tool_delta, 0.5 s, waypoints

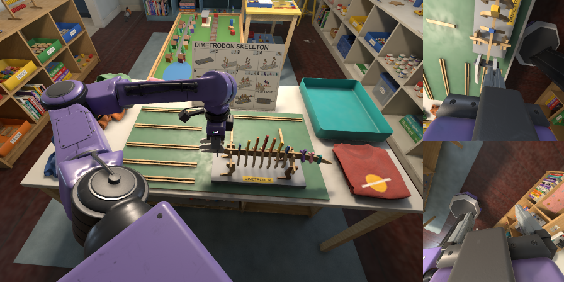R 654 296 -247, 0 100 0, 68 0 -74, 94. L 14 493 398, 0 100 0, -6 0 -100, 5. Base. Head 47 50. Camera 675, 0 77 64, 100 0 0

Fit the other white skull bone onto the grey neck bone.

R500500500 L500500507500500500495 B500500500 E500500
